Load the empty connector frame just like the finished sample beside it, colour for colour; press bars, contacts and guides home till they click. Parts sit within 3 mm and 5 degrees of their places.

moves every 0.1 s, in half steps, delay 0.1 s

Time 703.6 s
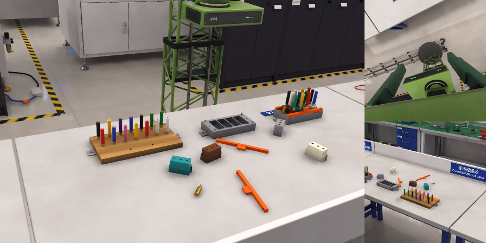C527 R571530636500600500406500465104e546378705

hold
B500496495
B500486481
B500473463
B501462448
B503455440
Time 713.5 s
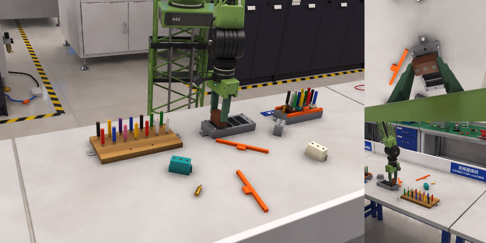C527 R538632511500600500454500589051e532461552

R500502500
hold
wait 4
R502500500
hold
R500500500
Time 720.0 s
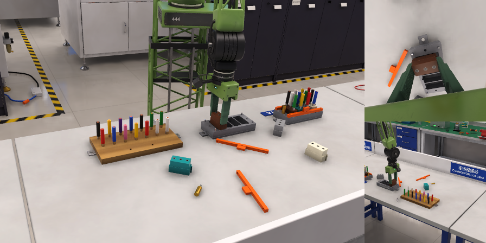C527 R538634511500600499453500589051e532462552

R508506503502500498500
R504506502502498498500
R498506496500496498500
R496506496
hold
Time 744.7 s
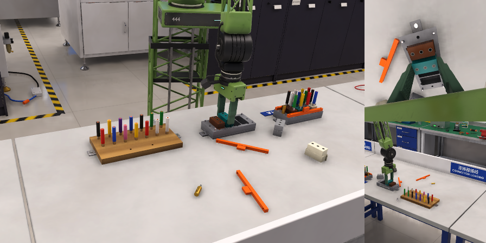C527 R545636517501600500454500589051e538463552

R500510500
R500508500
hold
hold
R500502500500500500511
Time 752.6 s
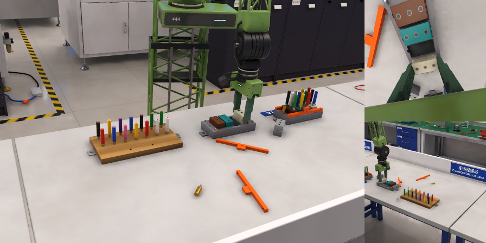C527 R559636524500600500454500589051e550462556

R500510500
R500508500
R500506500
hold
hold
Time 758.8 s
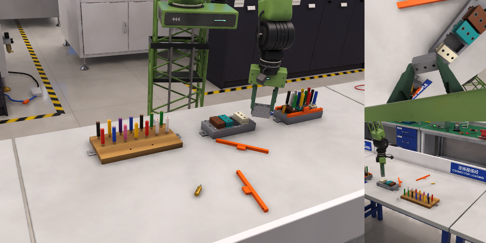C527 R573626519500600500401500513051e558456562

R474500502500424502500
R474500502500424502500
R474500502500424500500
R474500500500424500500
R474500500500424500500
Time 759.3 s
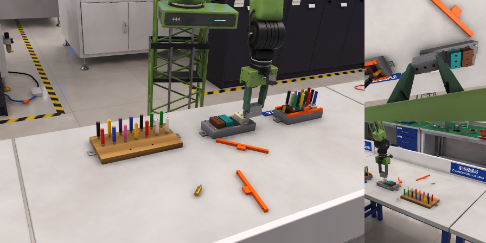C527 R566626520500600500417500444051e553455561

R474500502500424500500
R474498502500422500500
R474500500500422500500
R474500500500424500500
R474500502500426500500
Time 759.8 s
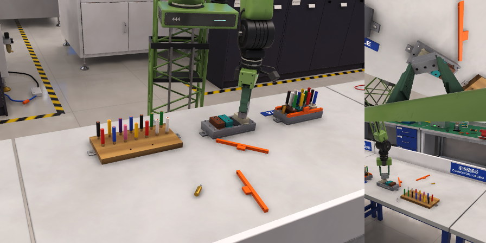C527 R559626520500600500477500403051e548455560

R476502502500428500500
R478506502500432500500
R482516499500448500500
R488526501500466500500
R496526500500482500500
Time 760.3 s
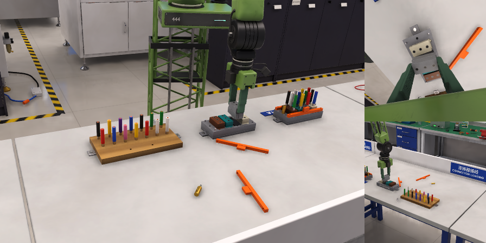C527 R552628520500600500539500408051e543456558

R500518500
hold
R500502500
hold
hold
hold
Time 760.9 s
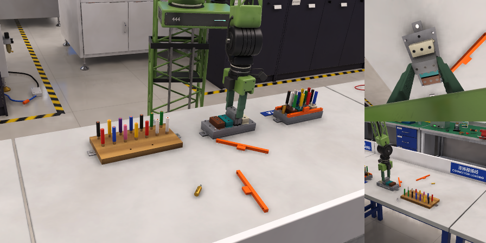C527 R552632520500600500546500411051e543459556

R500502500498500502500
R500504500
R500508500
R500510500
R500510500
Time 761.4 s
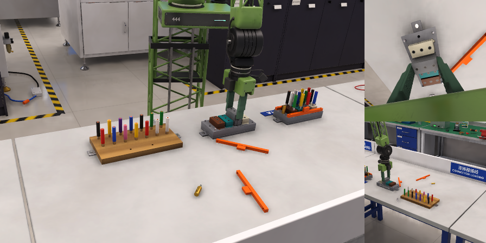C527 R552633520499600499546500411051e544460556

R500510500
R500510500
R500510500
R500510500
R500510500
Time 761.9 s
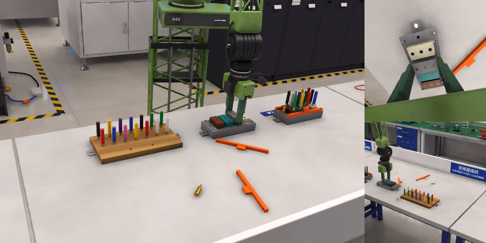C527 R552636520500600499546500411051e544462554

R500510500
R500510500
hold
hold
R500502500500500500511
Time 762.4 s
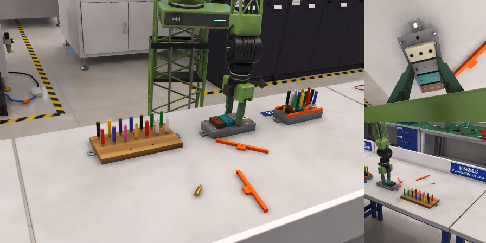C527 R552638520500600499546500411051e544464553

hold
hold
hold
R500498500
R500488498
R500476496
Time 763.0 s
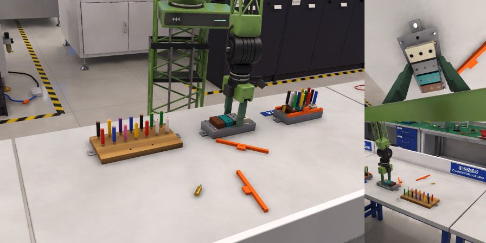C527 R552638520500600499546500411062e544464553

R500468480502504500500
R501468460506508500473
R498480432510512497500
R499494408513516493500
R497502390517518487500
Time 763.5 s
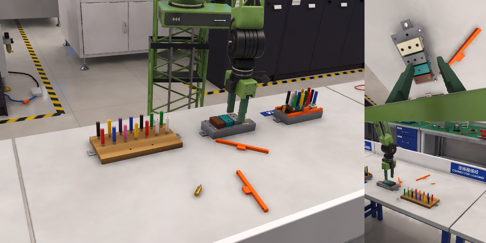C527 R552631511500600503541503409049e542462554

R496502382517520483500
R498500382516518477500
R498502382514516471500
R498502380513514467500
R498502380511510463500
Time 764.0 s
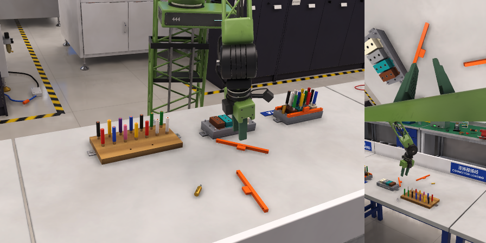C527 R552631480520596518526512404035e530481542

R499502384507506461500
R497502390503504460500
R498504400499500462500
R499512410495498464500
R502516424493498468500
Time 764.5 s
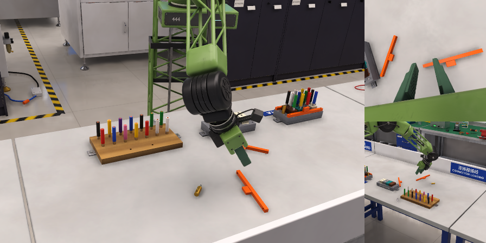C527 R551631449552582523526510404035e515514530

R499528444492498477500
R499536464493498485500
R503530482495498490500
R502520494
R500508500
